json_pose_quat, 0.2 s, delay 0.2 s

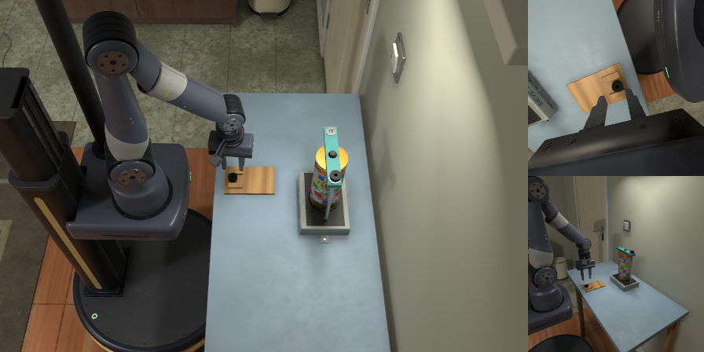R 304 64 81, 0 0 -100, -100 9 0, 35. Base. Camera 390 -737 1284, 0 54 -84, 100 2 1
{"arm": {"position": [0.304, 0.064, 0.081], "rotation": [0.002, -0.676, 0.737, 0.001], "gripper": 0.035}, "base": [0.000, 0.000, 0.000]}

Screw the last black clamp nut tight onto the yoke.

{"arm": {"position": [0.299, 0.067, 0.056], "rotation": [0.002, -0.692, 0.722, 0.001]}}
